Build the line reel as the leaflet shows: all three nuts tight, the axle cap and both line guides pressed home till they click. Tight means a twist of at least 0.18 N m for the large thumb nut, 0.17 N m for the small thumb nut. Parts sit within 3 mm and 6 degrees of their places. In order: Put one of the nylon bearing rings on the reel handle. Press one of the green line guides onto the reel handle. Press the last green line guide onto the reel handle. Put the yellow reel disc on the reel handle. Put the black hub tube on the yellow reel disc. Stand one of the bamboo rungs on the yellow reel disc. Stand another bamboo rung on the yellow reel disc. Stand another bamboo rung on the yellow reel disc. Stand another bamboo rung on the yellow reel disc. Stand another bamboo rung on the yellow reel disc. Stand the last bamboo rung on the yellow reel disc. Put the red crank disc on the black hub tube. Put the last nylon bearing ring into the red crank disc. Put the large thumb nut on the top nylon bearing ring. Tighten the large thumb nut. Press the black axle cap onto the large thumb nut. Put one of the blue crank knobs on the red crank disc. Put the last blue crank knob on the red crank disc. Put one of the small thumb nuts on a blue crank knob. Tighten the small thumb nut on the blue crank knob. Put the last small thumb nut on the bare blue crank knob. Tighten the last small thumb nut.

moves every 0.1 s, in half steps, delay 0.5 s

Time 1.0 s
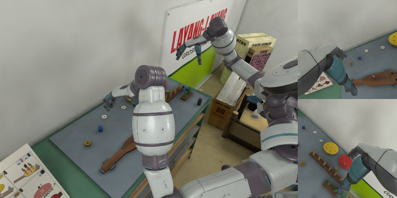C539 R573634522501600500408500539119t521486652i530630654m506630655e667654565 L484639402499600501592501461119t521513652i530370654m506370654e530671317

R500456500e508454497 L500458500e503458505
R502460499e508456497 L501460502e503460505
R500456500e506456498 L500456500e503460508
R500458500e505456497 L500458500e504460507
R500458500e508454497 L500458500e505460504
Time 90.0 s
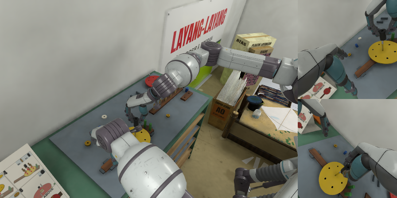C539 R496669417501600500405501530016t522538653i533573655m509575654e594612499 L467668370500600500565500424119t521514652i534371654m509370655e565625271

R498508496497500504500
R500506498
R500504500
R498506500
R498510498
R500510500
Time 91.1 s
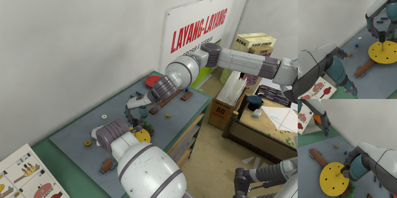C539 R496671416499600498405499530016t522537653i533573655m509575654e595615500 L467668370500600500565500424119t521514652i534371654m509370655e565625271

R500510500
R502512500
R502512500
R500512500
R498512500
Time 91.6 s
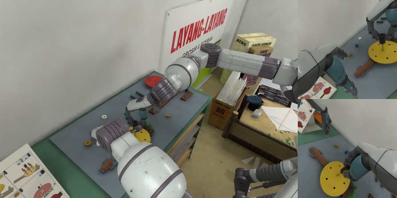C539 R496674416499600498405499530016t522537653i533573655m509575654e595615500 L467668370500600500565500424119t521514652i534371654m509370655e565625271

R500498500t500506499i500496499
hold
hold
hold
hold
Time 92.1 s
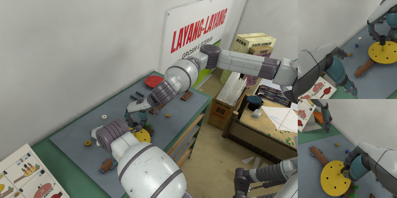C539 R496677416499600498405499530016t522537653i533573654m509575654e595617500 L467668370500600500565500424119t521514652i534371654m509370655e565625271

hold
hold
hold
hold
R500502500
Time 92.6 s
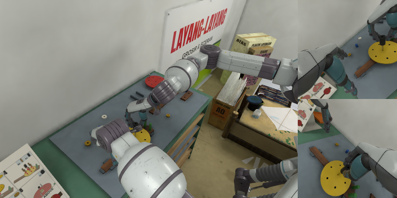C539 R496677416499600498405499530016t521537653i534573655m509575654e595617500 L467668370500600500565500424119t521514652i534371654m509370655e565625271

R500508500
R500512500
R500512500
R500510500
R500512500t502505499
R500512500
R500512500
R500512500
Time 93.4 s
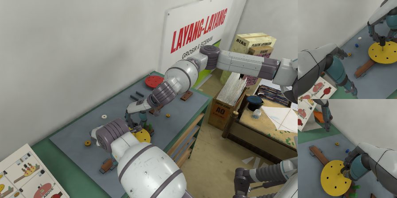C539 R496678416499600498405499530016t521537653i534573655m509575654e595618500 L467668370500600500565500424119t521514652i534371654m509370655e565625271

R500512500
R500512500
R500512500
R500512500
R500510500
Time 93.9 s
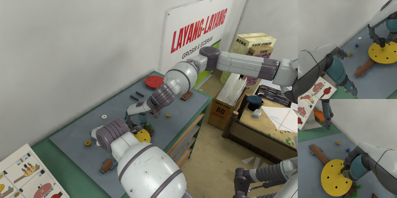C539 R496681416499600498405499530016t522537653i534573655m509575654e595620499 L467668370500600500565500424119t521514652i534371654m509370655e565625271

R500510500e500498500
R500512500
R500512500
R500512500
R500510500
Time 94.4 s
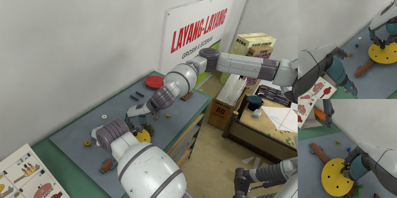C539 R496685416499600498405499530016t522537653i534573655m509575654e595622499 L467668370500600500565500424119t521514652i534371654m509370655e565625271

R500512500
R500512500
R500512500
R500512500
R500512500
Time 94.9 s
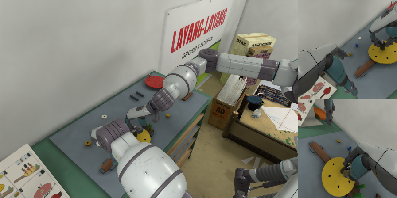C539 R496688416499600498405499530016t522537653i534573655m509575654e595623499 L467668370500600500565500424119t521514652i534371654m509370655e565625271

R500510500
R500510500
R500508500
hold
hold
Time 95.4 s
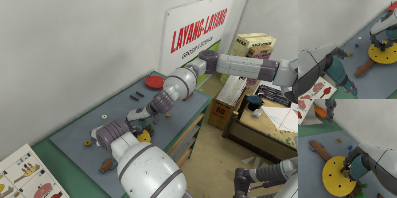C539 R496691416499600498405499530016t522537653i534573655m509575654e595625499 L467668370500600500565500424119t521514652i534371654m509370655e565625271

hold
Rt500503499i499498499
Rt500499500i500501500m500501500
hold
Rt500499500i500501500
Rt500499500i500501500m500501500
Rt500498500i500502500m500502500
Rt500495500i500506500m500507500
Rt500492500i500512500m500510500
Rt500494500i500510500
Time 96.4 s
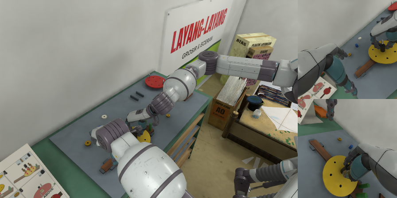C539 R496693416499600498405499530019t521536653i534575655m509576654e595626499 L467668370500600500565500424119t521514652i534371654m509370655e565625271

Rt500498500
Ri499501500
hold
hold
hold
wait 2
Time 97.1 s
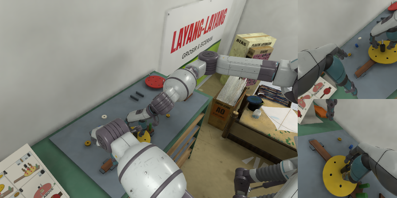C539 R496693416499600498405499530037t521529653i534586655m509587654e595626499 L467668370500600500565500424119t521514652i534371654m509370655e565625271

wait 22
R500482500
R500462500e499474504
R500438500e497460504
R502428500e499458506
R503438506
R506458515t500502500i500498500m500499500
R512478531t500505500i500495500m500495500
R518486544500496500500t500505500i500494500
R520494548500484500500t500505500m500495500e533494552
